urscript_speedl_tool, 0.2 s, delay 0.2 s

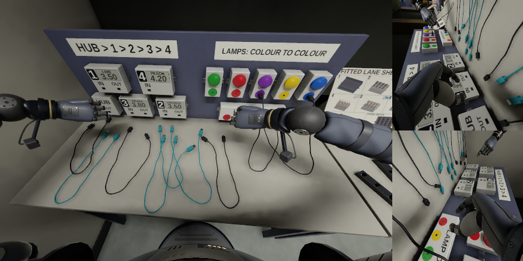R 172 364 374, 4 67 74, -100 0 5, 17, tips 15 24 125, 15 70 126, 7 43 74, -10 40 66, -22 39 60. L -381 358 403, 5 67 74, -100 0 7, 17, tips 15 -24 124, 15 -70 125, 6 -43 74, -10 -40 66, -21 -40 59. Base. Head 0 48. Camera 1327, 0 74 67, 100 0 0

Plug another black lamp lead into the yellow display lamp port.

speedl(in_tool([0.129, 0.067, 0.108, 0.00, 0.00, 0.00]), a=5) # right
rq_move(208) # right
set_thumb([0.000, 0.000, 0.000]) # right
set_index([0.000, 0.000, 0.000]) # right
set_middle([0.000, 0.000, 0.000]) # right
set_ring([0.000, 0.000, 0.000]) # right
set_little([0.000, 0.000, 0.000]) # right
speedl(in_tool([0.000, 0.000, 0.000, 0.00, 0.00, 0.00]), a=5) # left
rq_move(210) # left
set_thumb([0.000, 0.000, 0.000]) # left
set_index([0.000, 0.000, 0.000]) # left
set_middle([0.000, 0.000, 0.000]) # left
set_ring([0.000, 0.000, 0.000]) # left
set_little([0.000, 0.000, 0.000]) # left
set_base([0.000, 0.000, 0.00])
set_head([0.00, 0.00])
